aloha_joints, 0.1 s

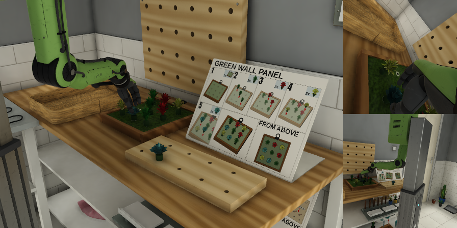R joints -1 -7 83 -38 -32, 497 -102 85, 18 -20 -96, 90 42 8, 43, tips 15 17 124, 21 75 125, 4 75 125, -12 76 121. Torso joints 890. Base. Camera -603 -776 549, 84 39 -36, 41 -91 -4
[-0.011, -0.125, 1.442, -0.669, -0.563, 0.45, 0.015, 0.017, 0.124, 0.021, 0.075, 0.125, 0.004, 0.075, 0.125, -0.012, 0.076, 0.121, 0.890, 0.000, 0.000, 0.000]

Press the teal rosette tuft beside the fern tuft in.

[-0.010, -0.124, 1.437, -0.664, -0.562, 0.37, 0.015, 0.021, 0.124, 0.021, 0.071, 0.125, 0.004, 0.070, 0.125, -0.012, 0.071, 0.121, 0.890, 0.000, 0.000, 0.000]
